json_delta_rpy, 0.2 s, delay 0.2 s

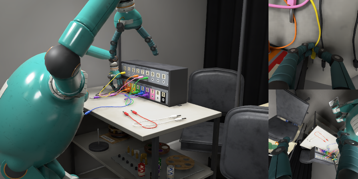R 280 -402 392, 25 25 -94, -83 55 -7, 126, tips 0 -75 146, 12 74 147, -12 74 147. L 479 613 19, 9 5 -99, -64 76 -2, 0, tips 0 10 144, 12 -3 146, -12 -10 145. Base. Camera -17 -1315 490, 30 92 -23, 95 -31 0

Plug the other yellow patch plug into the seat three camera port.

{"left": {"position": {"x": -1.0, "y": 0.3, "z": -0.5}, "thumb": {"thumb_x": 0.0, "thumb_y": 6.4, "thumb_z": 3.2}, "index": {"index_x": 0.0, "index_y": -5.2, "index_z": 3.1}, "middle": {"middle_x": 0.0, "middle_y": -4.7, "middle_z": 2.4}}}
